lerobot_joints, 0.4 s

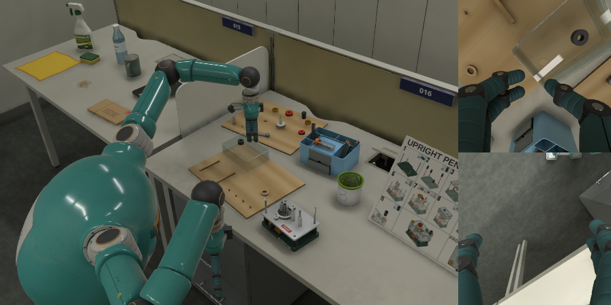R joints 134 101 -65 132 125 -102 -23, 343 -265 225, 0 0 -100, 0 100 0, 126, tips 0 -75 146, 12 74 147, -12 74 147. L joints 140 100 -103 99 -72 88 107, 495 409 144, 1 -4 -100, 14 99 -3, 23, tips 0 21 146, 12 -20 146, -12 -19 146. Torso joints 320. Base. Camera 389 -1113 1196, 1 81 -59, 100 -6 -7
{"right_j1.pos": 133.7, "right_j2.pos": 100.5, "right_j3.pos": -65.3, "right_j4.pos": 132.2, "right_j5.pos": 125.0, "right_j6.pos": -102.3, "right_j7.pos": -23.1, "right_grip.pos": 100, "right_thumb_x.pos": 0.0, "right_thumb_y.pos": -74.9, "right_thumb_z.pos": 145.6, "right_index_x.pos": 11.5, "right_index_y.pos": 73.6, "right_index_z.pos": 146.7, "right_middle_x.pos": -11.5, "right_middle_y.pos": 73.6, "right_middle_z.pos": 146.7, "left_j1.pos": 140.4, "left_j2.pos": 100.3, "left_j3.pos": -103.2, "left_j4.pos": 99.1, "left_j5.pos": -71.6, "left_j6.pos": 88.5, "left_j7.pos": 107.4, "left_grip.pos": 18, "left_thumb_x.pos": 0.0, "left_thumb_y.pos": 20.8, "left_thumb_z.pos": 145.8, "left_index_x.pos": 11.5, "left_index_y.pos": -19.7, "left_index_z.pos": 146.2, "left_middle_x.pos": -11.5, "left_middle_y.pos": -19.4, "left_middle_z.pos": 146.5, "t1.pos": 319.6, "forward.pos": 0.0, "left.pos": 0.0, "turn_left.pos": 0.0}

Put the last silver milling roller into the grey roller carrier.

{"right_j1.pos": 133.7, "right_j2.pos": 100.5, "right_j3.pos": -65.3, "right_j4.pos": 132.2, "right_j5.pos": 125.0, "right_j6.pos": -102.4, "right_j7.pos": -23.1, "right_grip.pos": 100, "right_thumb_x.pos": 0.0, "right_thumb_y.pos": -74.9, "right_thumb_z.pos": 145.6, "right_index_x.pos": 11.5, "right_index_y.pos": 73.6, "right_index_z.pos": 146.8, "right_middle_x.pos": -11.5, "right_middle_y.pos": 73.6, "right_middle_z.pos": 146.8, "left_j1.pos": 135.7, "left_j2.pos": 108.2, "left_j3.pos": -102.7, "left_j4.pos": 92.1, "left_j5.pos": -74.8, "left_j6.pos": 88.7, "left_j7.pos": 114.0, "left_grip.pos": 19, "left_thumb_x.pos": 0.0, "left_thumb_y.pos": 20.6, "left_thumb_z.pos": 145.3, "left_index_x.pos": 11.5, "left_index_y.pos": -19.8, "left_index_z.pos": 146.1, "left_middle_x.pos": -11.5, "left_middle_y.pos": -19.5, "left_middle_z.pos": 146.4, "t1.pos": 319.6, "forward.pos": 0.1, "left.pos": -0.1, "turn_left.pos": 0.0}
